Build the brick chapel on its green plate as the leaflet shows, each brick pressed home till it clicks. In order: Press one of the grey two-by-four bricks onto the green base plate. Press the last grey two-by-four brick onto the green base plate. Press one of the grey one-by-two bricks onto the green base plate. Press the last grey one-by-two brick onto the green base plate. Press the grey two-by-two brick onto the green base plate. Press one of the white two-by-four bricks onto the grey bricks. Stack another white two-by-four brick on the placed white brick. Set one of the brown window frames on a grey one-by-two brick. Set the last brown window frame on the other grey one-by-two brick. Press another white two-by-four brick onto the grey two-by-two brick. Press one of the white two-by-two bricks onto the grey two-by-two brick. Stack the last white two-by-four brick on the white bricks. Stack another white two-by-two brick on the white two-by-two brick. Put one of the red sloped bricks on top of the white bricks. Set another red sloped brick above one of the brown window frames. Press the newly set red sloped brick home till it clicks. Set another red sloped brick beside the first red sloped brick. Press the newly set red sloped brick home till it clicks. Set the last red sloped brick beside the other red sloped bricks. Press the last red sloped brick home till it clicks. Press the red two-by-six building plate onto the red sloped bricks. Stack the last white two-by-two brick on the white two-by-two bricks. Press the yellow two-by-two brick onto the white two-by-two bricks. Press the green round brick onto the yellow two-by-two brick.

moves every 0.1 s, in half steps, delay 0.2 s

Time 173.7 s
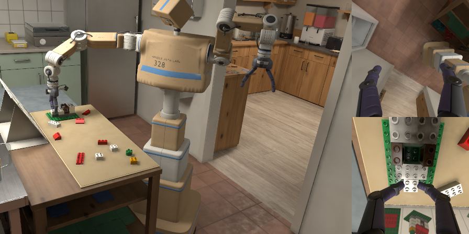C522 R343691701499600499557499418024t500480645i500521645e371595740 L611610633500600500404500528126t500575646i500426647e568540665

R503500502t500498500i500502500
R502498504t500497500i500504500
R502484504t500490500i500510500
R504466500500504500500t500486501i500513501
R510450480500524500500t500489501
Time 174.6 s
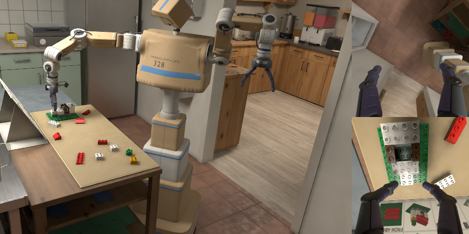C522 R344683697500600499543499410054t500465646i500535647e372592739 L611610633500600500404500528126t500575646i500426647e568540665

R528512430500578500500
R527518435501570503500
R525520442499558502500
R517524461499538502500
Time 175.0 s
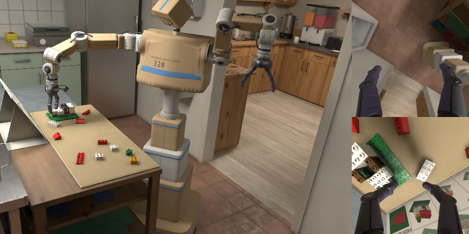C522 R349684682500600500489500401054t500465646i500535647e376594725 L611610633500600500404500528126t500575646i500426647e568540665

R509524482500520500500
R503514495500508500500
hold
hold
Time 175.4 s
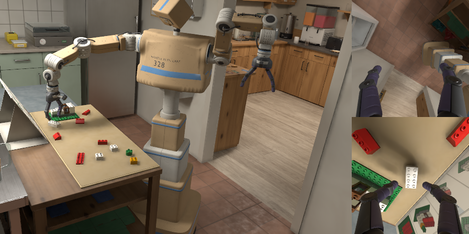C522 R352689673500600501459501409054t500465646i500535647e383600713 L611610633500600500404500528126t500575646i500426647e568540665

hold
R503508502499500502500t500505500i500495500
R503522499499502502500
R504528500t500505500i500495500
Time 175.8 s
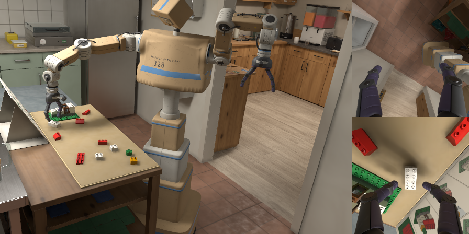C522 R352690673500600500458500409054t500465646i500535647e383601712 L611610633500600500404500528126t500575646i500426647e568540665

R504526500t500505500i500495500
R504520505t500505500i500495500
R502512504t500505500i500495500
Rt500505500i500495500
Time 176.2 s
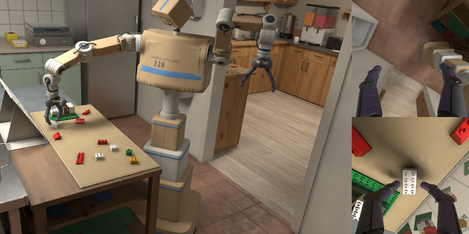C522 R352695672500600500457500410043t500470646i500530647e386605710 L611610633500600500404500528126t500575646i500426647e568540665

Rt500505500i500495500
R505496503t500505500i500495500
Rt500505500i500495500
Rt500505498i500491497
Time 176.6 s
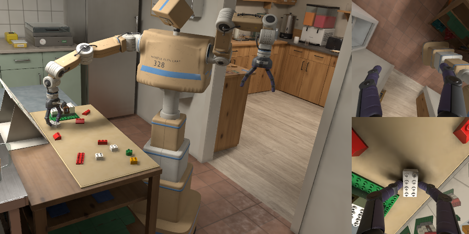C522 R352697672500600500458500409031t500476646i500524647e387606709 L611610633500600500404500528126t500575646i500426647e568540665

Rt500517493i500474489
Rt500528486i500459477
R504494505t500532483i500456473
R505480508
R503466514500504500500i500456474
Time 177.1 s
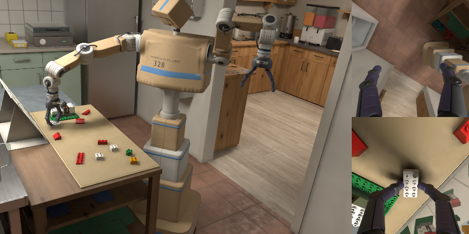C522 R352697672500600500458500409025t500479645i500521646e387606709 L611610633500600500404500528126t500575646i500426647e568540665

R500454538500516500500t500530485
R498448563500526500500
R494444577500534500500e450458596
R496448578498538499500e462458585 Le501502498
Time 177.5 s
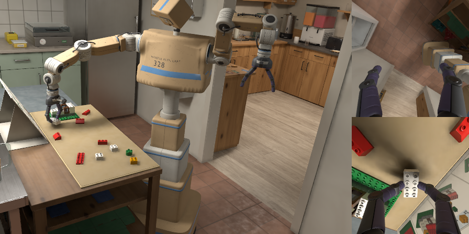C522 R352692674499600500454500411024t500480645i500521646e382602715 L611610633500600500404500528126t500575646i500426647e568540665

R497454579501540498500e476462575
R495454575501540498500e481468571
R495466575501534498500e485478569
R498472570501528498500e492490561
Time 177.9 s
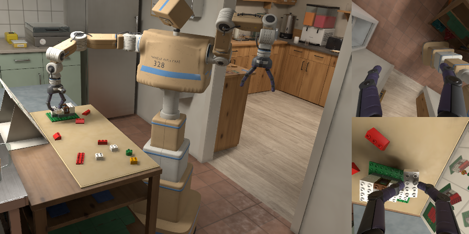C522 R350682690499600499432499426024t500480645i500521646e372593736 L611609633500600500404500528126t500575646i500426647e568540665

R498486551500518500500e498494541
R500506531500510500500
R501508513
hold
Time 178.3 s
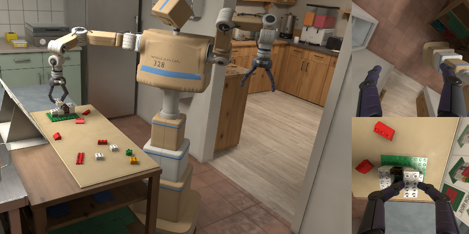C522 R349677703499600500419499442024t500480645i500521646e370591749 L611610633500600500404500528126t500575646i500426647e568540665

hold
hold
R504500505
R504506505499502502500
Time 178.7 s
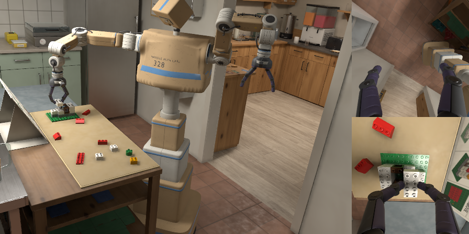C522 R349678705499600500418499443024t500480645i500521646e370591750 L611610633500600500404500528126t500575646i500426647e568540665

R505518503
R503526502
R503526502
R505520503
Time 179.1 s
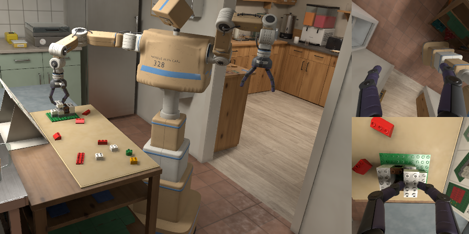C522 R349681705499600499417499444024t500480645i500521646e370592751 L611610633500600500404500528126t500575646i500426647e568540665

R505510503
R503502502
R503498502
hold
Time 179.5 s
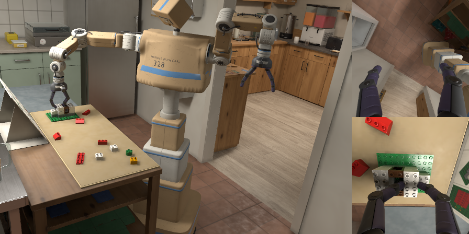C522 R349686705499600499417499444024t500480645i500521646e370593750 L611610633500600500404500528126t500575646i500426647e568540665

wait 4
R503500502
R503504502501500498500
R503506502
R503510502
R502514504
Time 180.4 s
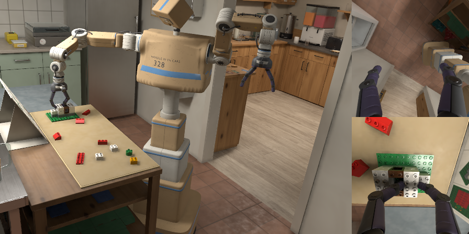C522 R349686705499600499417499444024t500480645i500521646e370593750 L611610633500600500404500528126t500575646i500426647e568540665

R501516503
R500518504
R500522504
R498524506
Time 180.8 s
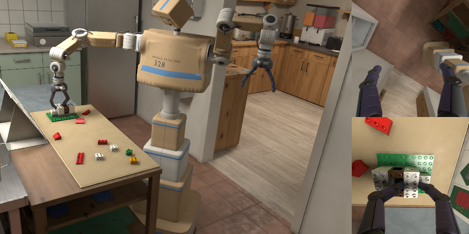C522 R349686705499600499417499444024t500481644i500522645e370594750 L611610633500600500404500528126t500575646i500426647e568540665

hold
hold
hold
R501510503t500523490i500465483
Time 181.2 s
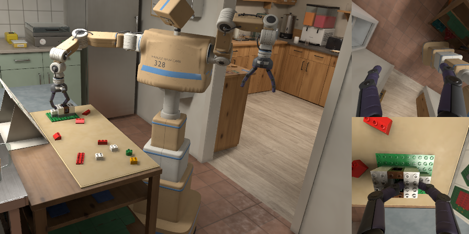C522 R349687705499600499417499444024t500481644i500522645e370594749 L612610633500600500404500528126t500575646i500426647e568540665

R503502502t500508497i500487496
R503500502t500499500i500501500
R503498502t500497500i500502500
R503486502t500495500i500504500
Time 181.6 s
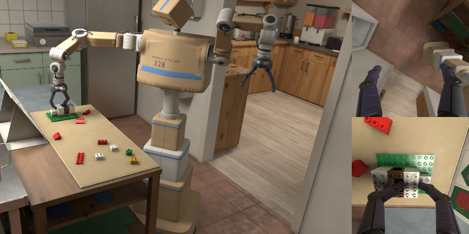C522 R349687705499600500417499444026t500480644i500522646e370594749 L611610633500600500404500528126t500575646i500426647e568541665

R506470499501498498500t500490501i500509501
R514452485500490500500t500490501i500509501
R526444467500480500500t500493501i500506501
R544458443500468500500i500502500
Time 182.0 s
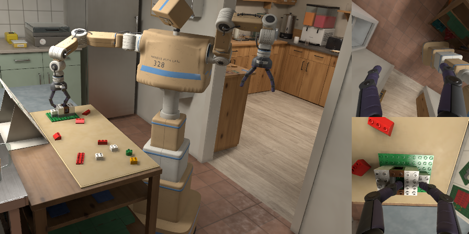C522 R350683705500600500418500443039t500472645i500528646e370593750 L611610633500600500404500528126t500575646i500426647e568540665

R557480425502458501500
R565496413502450501500e516486415
R564502410500446500500e520488413
R563506412498442499500e526492415
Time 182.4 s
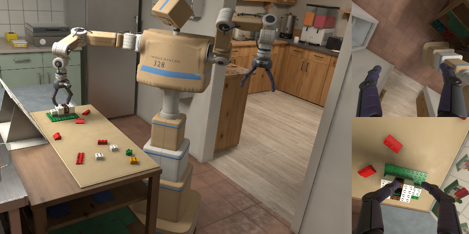C522 R359677692499600500435500424047t500468646i500532646e371590743 L611610633500600500404500528126t500575646i500426647e568540665

R566508412498438499500
R564506415500440500500
R565506413500442500500
R564508415500448500500
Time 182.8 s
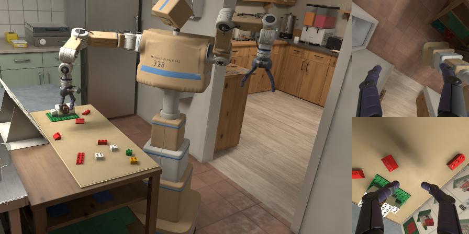C522 R372679673499600500472500404047t500468646i500532646e376588725 L611610633500600500404500528126t500575646i500426647e568540665

R563510417498452499500
R554512430498462499500
R543514444497472501500
R528516463499482502500
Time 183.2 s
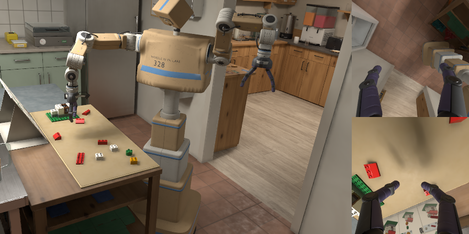C522 R384681655500600501508501400047t500468646i500532646e387590707 L611610633500600500404500528126t500575646i500426647e568540665

R517516480499490502500
R508510491
hold
R500498504498500499500
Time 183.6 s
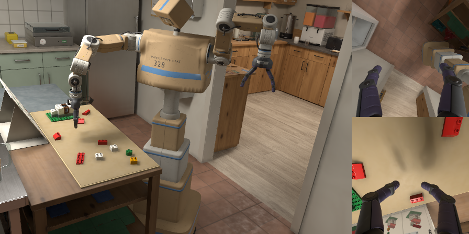C522 R390685648499600500520500402047t500468646i500532646e396593698 L611610633500600500404500528126t500575646i500426647e568540665

R500496504
hold
hold
B505505504
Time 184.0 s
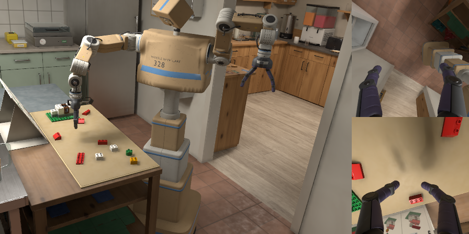C522 R390685648500600499520500402047t500468646i500532646e396593698 L611610633500600500404500528126t500575646i500426647e568540665

B513514511
B521523519
B528531526
B534537530
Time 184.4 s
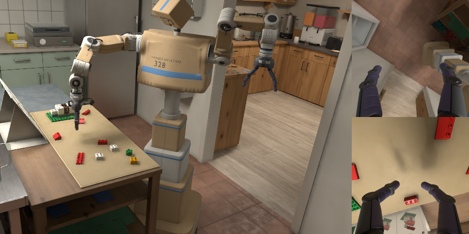C522 R393685642500600499522499402047t500468646i500532646e399593693 L615609631500600500403500526126t500575646i500426647e571540663

B537541533
B536541533
B533538530
B529532526
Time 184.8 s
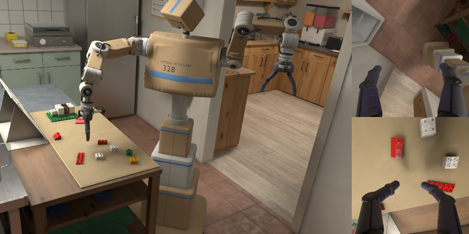C522 R414685613500600500530500405047t500468646i500532646e413593668 L636610622500600500402500518126t500575646i500426647e588540652

B521522519
R495498509500500500500 B513513511
hold
hold
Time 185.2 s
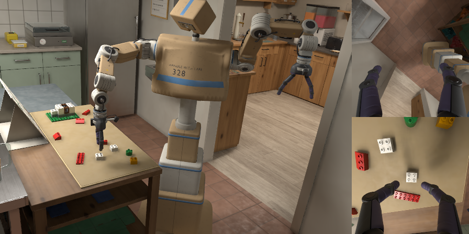C522 R432685594500600500537500407047t500468646i500532646e428593646 L653610617500600500401500511126t500575646i500426647e603540643

hold
hold
hold
hold
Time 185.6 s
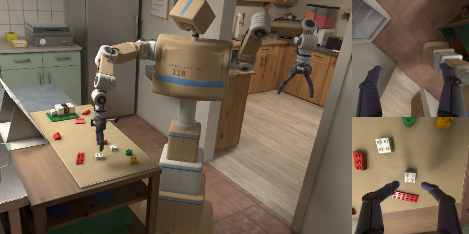C522 R431685594500600500537500407047t500468646i500532646e429593644 L652610618500600500401500511126t500575646i500426647e604540642

hold
hold
hold
hold
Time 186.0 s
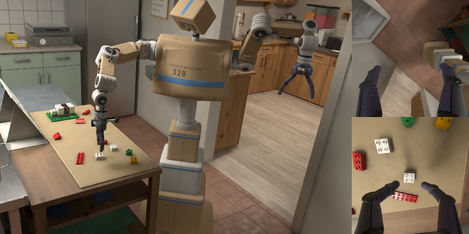C522 R432685593500600500537500407047t500468646i500532646e430593644 L653610617500600500401500511126t500575646i500426647e605540642

R496528507500502500500t500504500i500495500
R491556510
R492560509t500504500
R496540504t500504500i500495500
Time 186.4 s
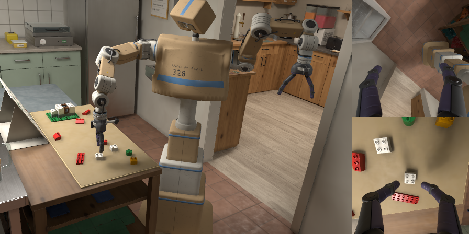C522 R431689594500600500536500407044t500469646i500530646e430594644 L653610618500600500401500511126t500575646i500426647e605540642

R500520503t500504500i500495500
R502506504t500504500
R502500504t500504500i500495500
Rt500504500i500495500
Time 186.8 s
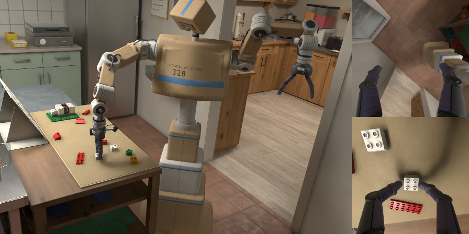C522 R430697594500600500536500407033t500474646i500525646e432601643 L653610617500600500401500511126t500575646i500426647e605540642

Rt500504500
Rt500505499i500492498
Rt500518493i500474489
R499496504t500529486i500460477
R497484506t500532484i500457473
R493472510t500532484i500456473
R474464522500496500500t500531484
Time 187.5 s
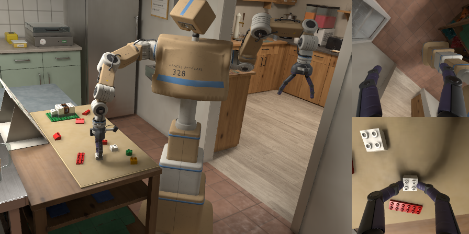C522 R430697594500600500536500407025t500478645i500520646e432601643 L653610617500600500401500511126t500575646i500426647e605540642

R451460536500490500500
R429460551500484500500
R420462557500482500500
R415464560501478499500
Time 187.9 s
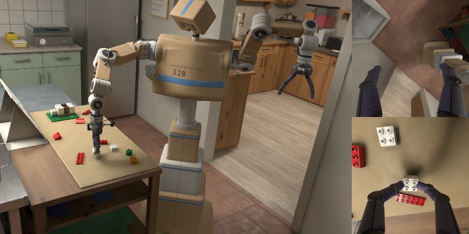C522 R425691598499600500539500408024t500479645i500520646e424596647 L653610617500600500401500511126t500575646i500426647e605540642

R415466560501476499500e454468547
R413466559500474500500e458472548
R416466559500476500500e464488548
R416466559501476501500
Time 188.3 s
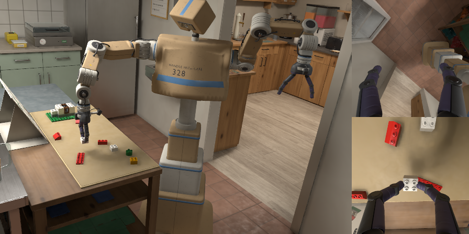C522 R407684609500600499553499415024t500479645i500520646e411590659 L652610618500600500401500511126t500575646i500426647e605540642

R416466559501476501500
R415464557501476501500
R420468554501480501500
R429474551501484501500
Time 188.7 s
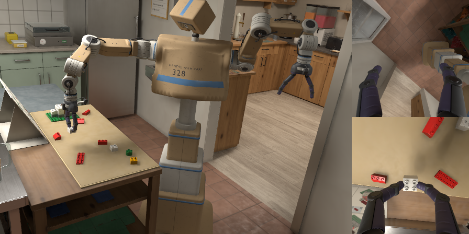C522 R389677621500600499567499426024t500479645i500520646e403587670 L652610618500600500401500511126t500575646i500426647e605540642

R442484542500488500500
R460496531500492500500
R477504519
R489504512
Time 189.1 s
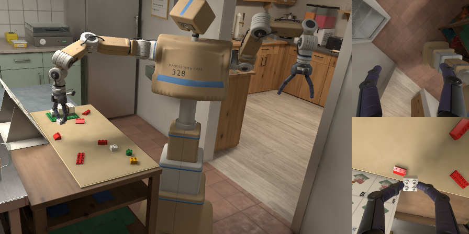C522 R374673631501600499575499434024t500479645i500520646e400585676 L652610618500600500401500511126t500575646i500426647e605540642

R499498504500500503500
hold
hold
B500499499
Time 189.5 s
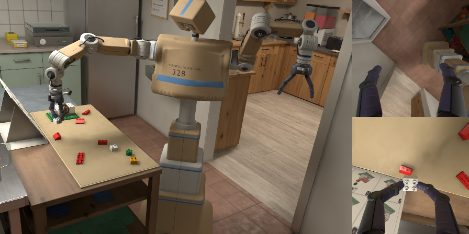C522 R370674633500600499576499436024t500479645i500520646e400586676 L652610617500600500401500511126t500575646i500426647e605540642

B495495490
B487486473
B479477455
B473470442
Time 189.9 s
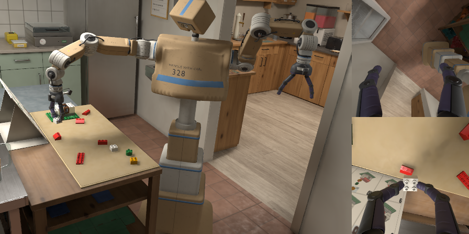C522 R369674635499600500576500435024t500479645i500520646e399586678 L651610616500600500401500512126t500575646i500426647e603540642

B471468437
B472469440
B477474450
B484481465
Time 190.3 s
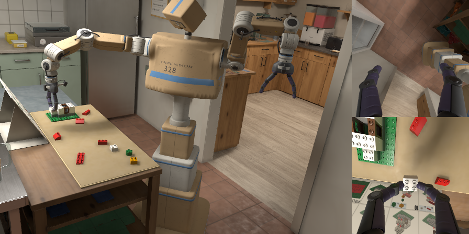C522 R350674674500600499565500424024t500479645i500520646e387586712 L626609613500600500404500527126t500575646i500426647e583540645

B493492485
hold
hold
hold
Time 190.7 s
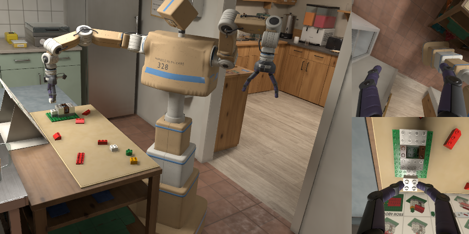C522 R341674701500600499557499418024t500479645i500520646e381586734 L609610612500600500407500536126t500575646i500426647e571541647

hold
hold
hold
R504496500
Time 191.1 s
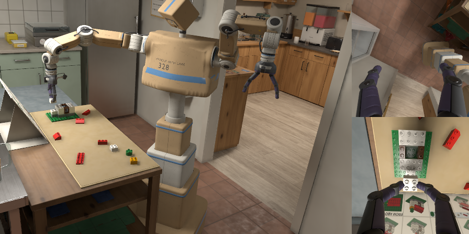C522 R341674700500600500557500418024t500479645i500520646e381586734 L609610611500600500407500536126t500575646i500426647e570540648

hold
hold
R504498502
R504506502
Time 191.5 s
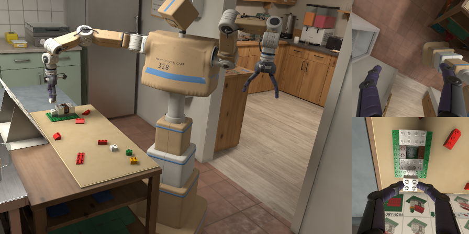C522 R341674700500600500557500418024t500479645i500520646e381586734 L610610611500600500407500536126t500575646i500426647e570540647

R506514501
R507518499
R506516501
R504510500
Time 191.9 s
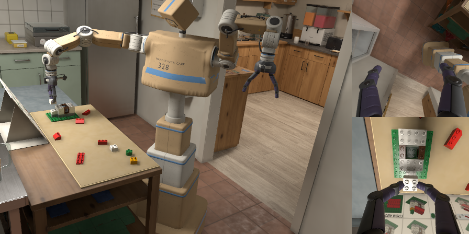C522 R342676700500600500557500418024t500479645i500520646e381587734 L609610611500600500407500536126t500575646i500426647e570540647

hold
hold
hold
R502504501
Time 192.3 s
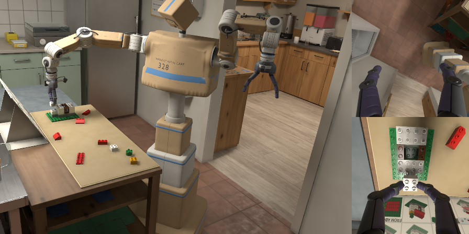C522 R342679700500600500557500418024t500479645i500520646e381589733 L609610611500600500407500536126t500575646i500426647e570540647

R502512501
R502516501e504522488
R504516502500500500500
R504518505
R507516504
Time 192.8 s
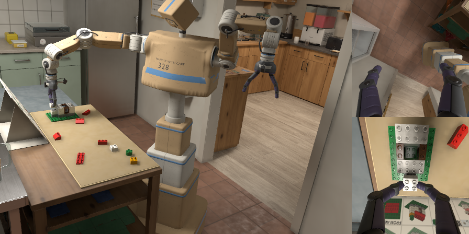C522 R342681699500600500557500418024t500479645i500520646e381591732 L609610611500600500407500536126t500575646i500426647e570540647

R507510504
R504502502
hold
hold
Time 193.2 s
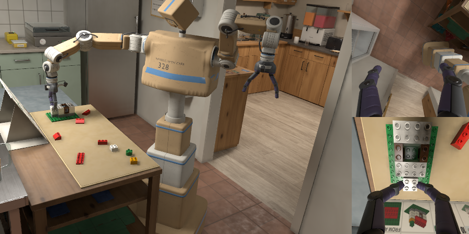C522 R342685700500600500557500418024t500479645i500520646e381593732 L609610611500600500407500536126t500575646i500426647e570540647

hold
R505498503
R504496505500502500500
R504498505
hold
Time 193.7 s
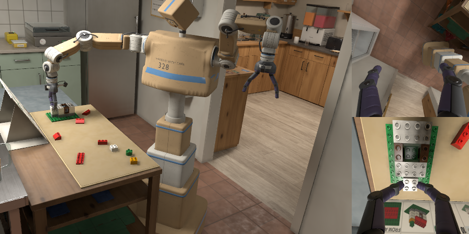C522 R342685700500600500557500418024t500479645i500520646e381593732 L610610611500600500407500536126t500575646i500426647e570540647

R504502502
R504504502
R504508502
R503510504
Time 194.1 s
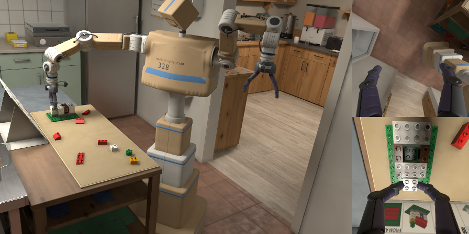C522 R342686700500600500556500417024t500479645i500520646e381593733 L610610611500600500407500536126t500575646i500426647e570540647

R503512504
R503510504
R503510504
hold
